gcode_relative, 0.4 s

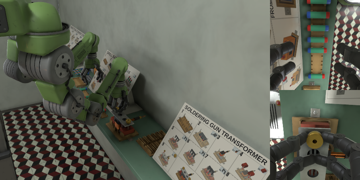R 468 78 102, 0 0 -100, 100 7 0, 18, tips 19 -17 145, 18 17 146, -18 5 140, -18 -6 140. L 442 370 154, 0 0 -100, -100 1 0, 66, tips 18 41 146, 18 -41 146, -18 -41 146, -18 41 147. Base. Camera -46 -850 787, 49 74 -47, 85 -52 6

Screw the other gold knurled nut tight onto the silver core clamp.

T1 G91 G1 X0.2 Y-1.0 Z0.0 A0.0 B0.0 C0.0 S23.0
T1 M100 (thumb) 0.0 -13.4 4.5
T1 M100 (index) 0.0 19.4 6.2
T1 M100 (middle) 0.0 13.7 4.6
T1 M100 (ring) 0.0 -14.0 4.6
T2 G91 G1 X0.0 Y0.0 Z0.0 A0.0 B0.0 C0.0 S66.5
